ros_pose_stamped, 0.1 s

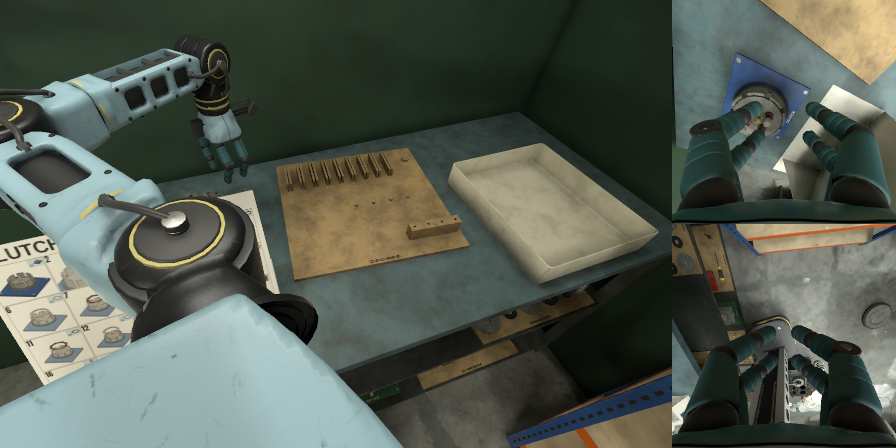R 434 -259 274, 0 0 -100, -30 -96 0, 15, tips 19 -16 131, 19 15 131, -19 16 131, -19 -16 131. L 178 658 200, -7 -1 -100, 21 -98 0, 44, tips 19 30 131, 19 -30 131, -19 -30 131, -19 30 131. Base. Head 58 49. Camera 93 68 636, 34 56 -75, 85 -52 0
right_pose: {position: {x: 0.4341, y: -0.2586, z: 0.2737}, orientation: {x: 0.989, y: -0.150, z: 0.001, w: 0.001}}
right_gripper: {position: 0.0147}
right_thumb: {thumb_x: 0.0186, thumb_y: -0.0156, thumb_z: 0.1306}
right_index: {index_x: 0.0186, index_y: 0.0154, index_z: 0.1310}
right_middle: {middle_x: -0.0186, middle_y: 0.0158, middle_z: 0.1307}
right_ring: {ring_x: -0.0186, ring_y: -0.0156, ring_z: 0.1307}
left_pose: {position: {x: 0.1775, y: 0.6579, z: 0.1998}, orientation: {x: 0.994, y: 0.105, z: -0.037, w: 0.002}}
left_gripper: {position: 0.0441}
left_thumb: {thumb_x: 0.0185, thumb_y: 0.0302, thumb_z: 0.1309}
left_index: {index_x: 0.0186, index_y: -0.0301, index_z: 0.1309}
left_middle: {middle_x: -0.0186, middle_y: -0.0300, middle_z: 0.1312}
left_ring: {ring_x: -0.0186, ring_y: 0.0301, ring_z: 0.1307}
base: {forward: 0.0000, left: 0.0000, turn_left: 0.000}
head: {pan: 1.020, tilt: 0.850}

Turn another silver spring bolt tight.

right_pose: {position: {x: 0.4337, y: -0.2587, z: 0.2736}, orientation: {x: 0.989, y: -0.150, z: 0.002, w: 0.001}}
right_thumb: {thumb_x: 0.0186, thumb_y: -0.0156, thumb_z: 0.1304}
right_index: {index_x: 0.0186, index_y: 0.0152, index_z: 0.1309}
right_ring: {ring_x: -0.0186, ring_y: -0.0153, ring_z: 0.1303}
left_pose: {position: {x: 0.1997, y: 0.6518, z: 0.2093}, orientation: {x: 0.994, y: 0.107, z: -0.001, w: 0.000}}
left_gripper: {position: 0.0452}
left_thumb: {thumb_x: 0.0187, thumb_y: 0.0304, thumb_z: 0.1308}
left_index: {index_x: 0.0186, index_y: -0.0300, index_z: 0.1306}
left_middle: {middle_x: -0.0186, middle_y: -0.0302, middle_z: 0.1312}
left_ring: {ring_x: -0.0186, ring_y: 0.0299, ring_z: 0.1309}
base: {forward: -0.0002, left: 0.0000, turn_left: 0.000}
head: {pan: 1.019, tilt: 0.850}
